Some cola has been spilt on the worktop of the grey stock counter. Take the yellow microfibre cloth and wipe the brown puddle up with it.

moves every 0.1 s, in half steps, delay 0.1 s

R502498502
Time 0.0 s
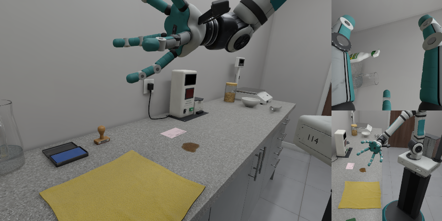C515 R480491337412507454455464581158t500410647i585472647m553573647r447573647l415472647e601417332

R502502508500502494500t500504500i496501500m498497500r502497500l504501500
R502510516498506486500t500507500i493502500m496494500r504494500l507502500
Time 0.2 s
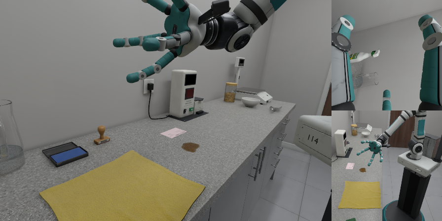C515 R480491338412508454454464581158t500410647i585472647m553573647r447573647l415472647e601417332

R503516524497510478500t500510500i491503500m494492500r506492500l509503500
R505522532497514472500t500510500i491503500m494492500r506492500l509503500
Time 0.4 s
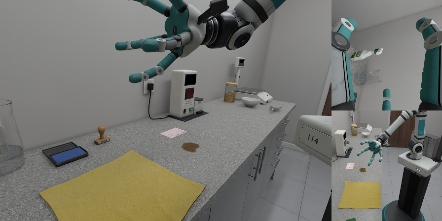C515 R480493339411513456454468583152t500416647i580474647m549568647r451568647l420474647e602416331

R505524534497516470500t500502501i494502501m497495501r503495501l506502501
R505526534495516468500t500514502i476508502m486480502r514480502l524508502
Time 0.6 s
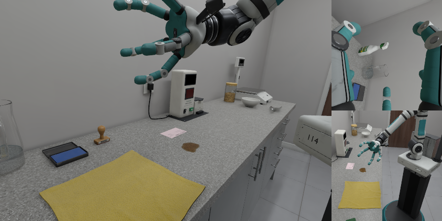C515 R481495343411522461456473586139t500423647i574476647m546563647r454563647l426476647e604416330

R503528534495516468500t500497499i500500499m500499499r500499499l500500499
R503530532497516468500t500498498i503499498m502503498r498503498l497499498
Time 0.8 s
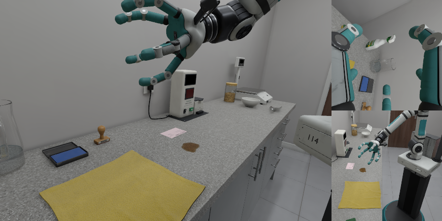C515 R481499347412532465458480589121t500428649i563479649m539554649r461554649l437479649e606416329

R503530532497516468500t500498499i503499499m501502499r499502499l497499499
R503530530497516466500t500502499i504499499m502504499r498503499l496499499
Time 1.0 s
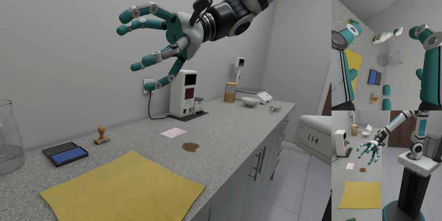C515 R481502350414541470461486591132t500423647i569477647m543559647r457559647l431477647e606416329

R503532528497516466500
R503534526497516468500
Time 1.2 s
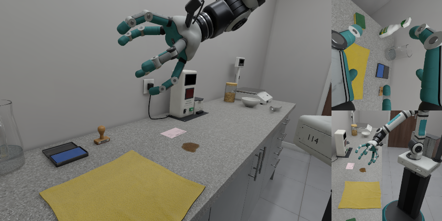C515 R482506354418551474465492593131t500425647i569477647m543559647r457558647l431477647e606416329

R501534526497516468500m501501500r499502500
R501536524495516468500
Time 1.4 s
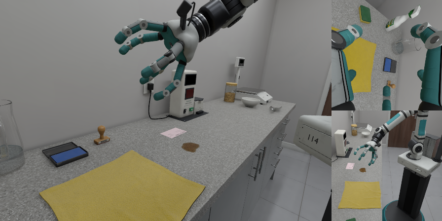C515 R482510356423560478470497595133t500425646i571477647m544561647r456560647l429477647e605416329

R501536524495516468500
R501536522497516468500
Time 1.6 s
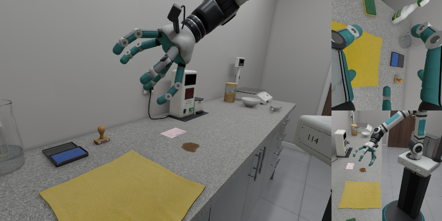C515 R482514359430569481476502597134t500425646i571477647m544561647r456561647l429477647e603416331

R503534520497514470500
R502530516497512476500
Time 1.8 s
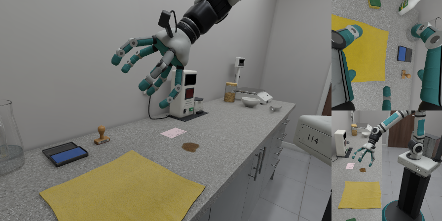C515 R482519361437576484481505598134t500425646i571477647m544561647r456561647l429477647e599417332

R502520510500508484500
R502506504500504492500
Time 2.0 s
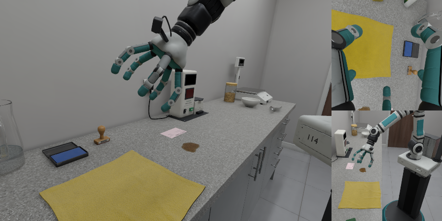C515 R482522363443581486486508599134t500425646i571477647m544561647r456561647l429477647e596417334

hold
hold
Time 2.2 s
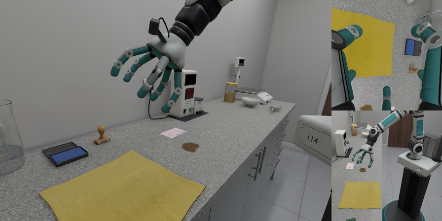C515 R483522363444582486487508599134t500425646i571477647m544561647r456561647l429477647e595417334

hold
hold
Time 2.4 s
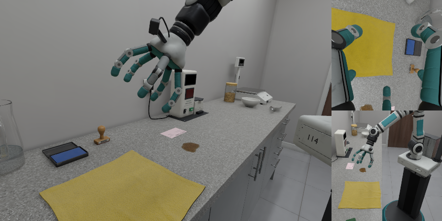C515 R483522363444582486487508599134t500425646i571477647m544561647r456561647l429477647e595417334

hold
R502498500
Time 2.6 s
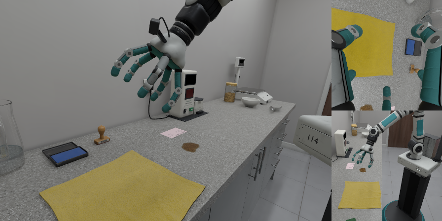C515 R483522363444582486487508599134t500425646i571477647m544561647r456561647l429477647e595417334

hold
hold
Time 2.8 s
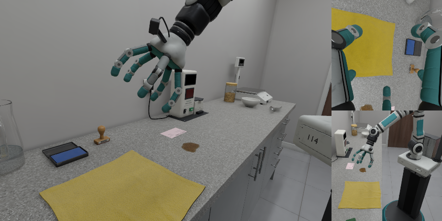C515 R483522363444582486487508599134t500425646i571477647m544561647r456561647l429477647e595417334

R500502500
R488522498498502500500
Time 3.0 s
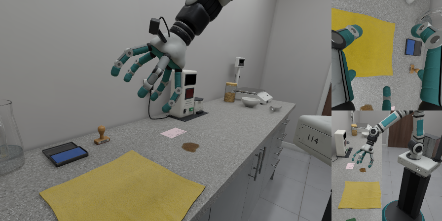C515 R483522363444582486487508599134t500425646i571477647m544561647r456561647l429477647e595417334

R474546495496504502500
R460568491496504502500
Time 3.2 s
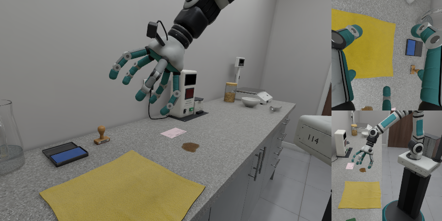C515 R481525362444582486488509599134t500425646i571477647m544561647r456561647l429477647e593417335

R456580491496506502500
R456586489494506502500
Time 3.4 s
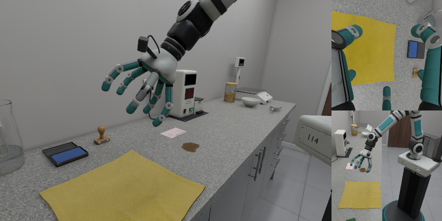C515 R476533361444581486490510599134t500425646i571477647m544561647r456561647l429477647e587419338

R458588491494506502500
R460588491496506502500
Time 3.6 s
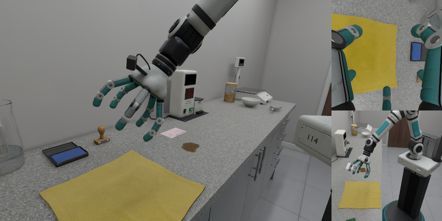C515 R471543360443581485492513599134t500425646i571477647m544561647r456561647l429477647e578422341

R462588491496508504500
R468590493494508504500
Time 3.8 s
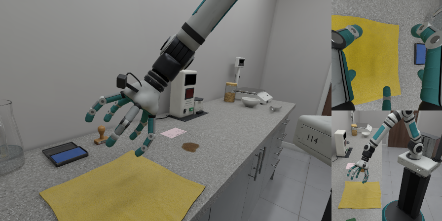C515 R467553359442580485494514599134t500425646i571477647m544561647r456561647l429477647e569426343

R472592495494506504500
R478588497496506504500
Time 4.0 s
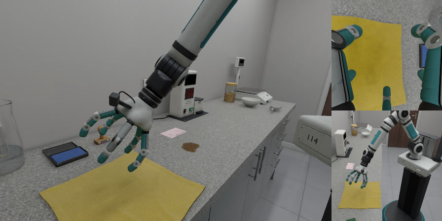C515 R463563358441579485497516599134t500425646i571477647m544561647r456561647l429477647e560431346

R484582496496506502500
R490560498496504502500
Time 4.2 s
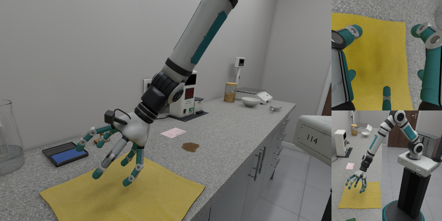C515 R460572358440579485499518598134t500425646i571477647m544561647r456561647l429477647e553437348

R496540500
R500526500500502502500
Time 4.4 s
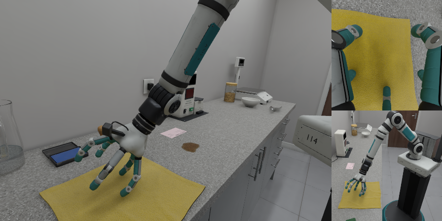C515 R459579357440578484500519598134t500425646i571477647m544561647r456561647l429477647e547442350

R502522500
R502516500
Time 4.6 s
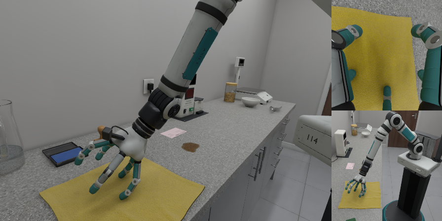C515 R459581358439578485500519598133t500425646i571477647m544561647r458561647l430476646e546443350

Rr496501500
Rl495502500
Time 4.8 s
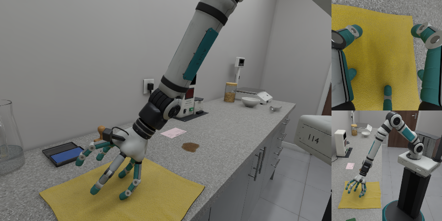C515 R460581358440579485501519598132t500425646i571477647m544561647r460560647l433475646e545444350

Rr493502499l494503500
R498510498t500502500i498501500m499499500r496499499l497503500
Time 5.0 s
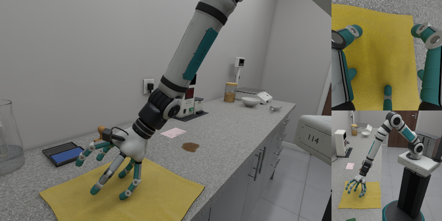C515 R460581358440579486501519598132t500425646i571477647m544561647r460560647l433475646e545444350

R500506498t500503500i497501500m499498500r498497500l502504500
R502502500t500509501i488504501m493490501r504489501l511507501
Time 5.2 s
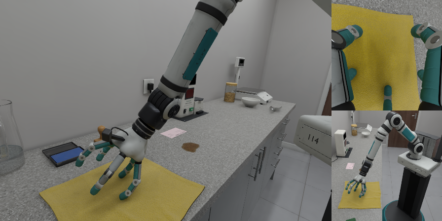C515 R460581358441579485501519598131t500426646i571477647m544560647r461559646l433475646e545444350

Rt500503500i498501500m499498500r498497500l500503500
R504502500t500503500i497501500m498498500r498498500l499502500
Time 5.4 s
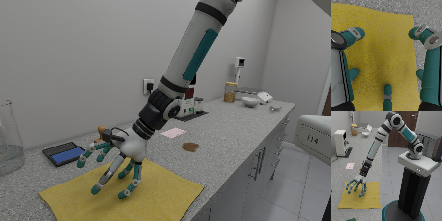C515 R460581358440579485501519598120t500431647i565479647m541556647r463554647l439479647e545444350

R506502502t500501500i499500500m499499500r498500500l498500500
R508504502t500502500i496501500m498497500r500499500l500501500
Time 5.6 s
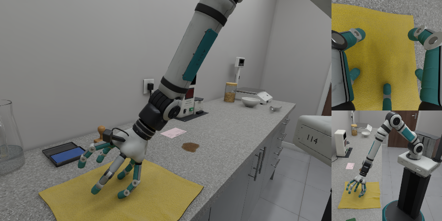C515 R460581358440578485500519598119t500432646i565479647m541556647r463554647l439479647e545444350

R508504502t500504500i496501500r500498500l500502500
R508504502t500505500i496501500m498497500r500497500l501502500
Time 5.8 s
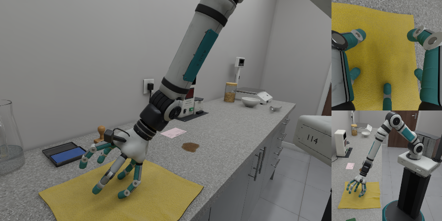C515 R460582358439578485500519598116t500433646i563480647m539554647r464553647l441478647e545444351

R508504502i496501500m498497500r500497500l501503500
R506504502t500503500i496501500m498497500r500496500l502503500
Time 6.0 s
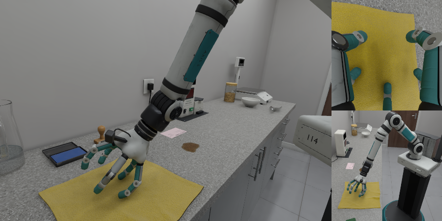C515 R461582358439578485500519598111t500436646i561480647m538553647r465551647l442479646e545444351

R506504502t500503500i496502500m498497500r500496500l502503500
R506506502t500503500i496502499m498497499r500496500l502503500
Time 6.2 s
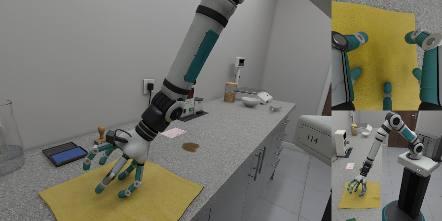C515 R461582358439578485500519598107t500438646i558481647m537551647r467549646l445480646e545444351

R506506502t500504500i496502499m497497499r500496500l502503500
R506504502t500505500i495501500m497496500r501496500l503503500
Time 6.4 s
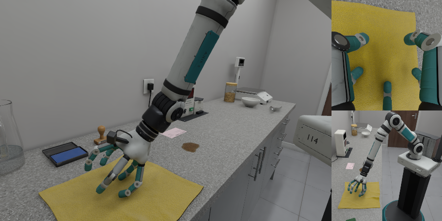C515 R462583358439578485500519598102t500440646i556482646m536549647r468547646l447480646e545444351

R508504500t500505500i495501500m497496500r500496500
R508504500t500505500i495501500m497496500r501496500l503503500
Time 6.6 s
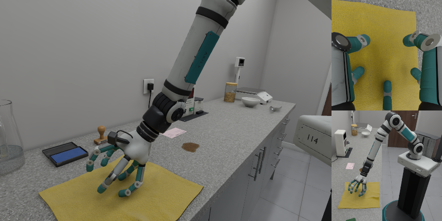C515 R462583358439578485500519598096t500443646i553483646m534547646r470545646l450481646e545444351

R506504500t500505500i495502500m497496500r500496500l502503500
R506504502t500505500i496502500m497496500r501496501l503503501
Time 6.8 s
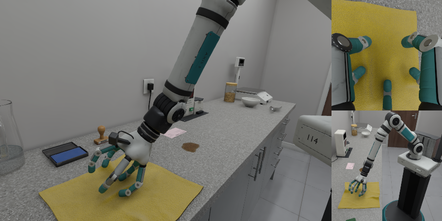C515 R463584358439578485500519598091t500446646i550484646m532545646r472542646l452482646e545444351

R508504502t500505500i496502500m497496500r501496501l503503501
R508506500t500505500i496501500m497496500r501496501l503503501
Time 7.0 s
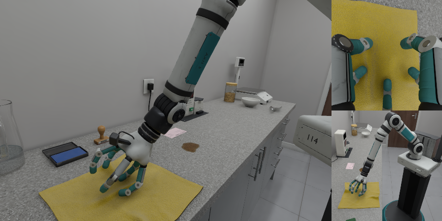C515 R463584359439578485500519598085t500449646i548485646m531542646r473540646l455483646e545445352

R506506500t500505500i496501500m497496500r501496500l503503500
R506504500t500505500i496501500m497496500r500496500l503503500
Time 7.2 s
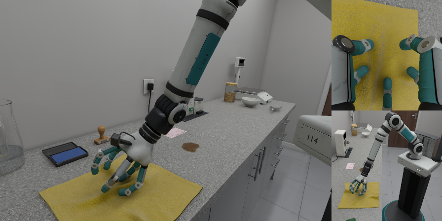C515 R464584359439578485500519598079t500452647i546485646m529540646r476537646l458484646e545445352

R506504502t500505500i496501500m497496500r500496500
R506504502t500505500i496501500m497496500r500496501l502503501
